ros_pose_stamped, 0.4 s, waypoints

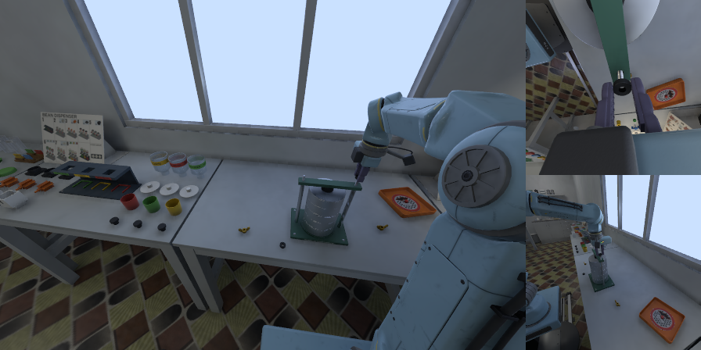R 494 -49 267, 0 1 -100, 100 -2 0, 21. Camera 26 195 601, 79 10 -60, 12 -99 0
pose: {position: {x: 0.4942, y: -0.0491, z: 0.2672}, orientation: {x: -0.715, y: -0.700, z: -0.003, w: 0.002}}
gripper: {position: 0.0208}

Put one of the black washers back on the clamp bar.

pose: {position: {x: 0.4937, y: -0.0490, z: 0.2589}, orientation: {x: -0.714, y: -0.700, z: -0.003, w: 0.002}}
gripper: {position: 0.0005}
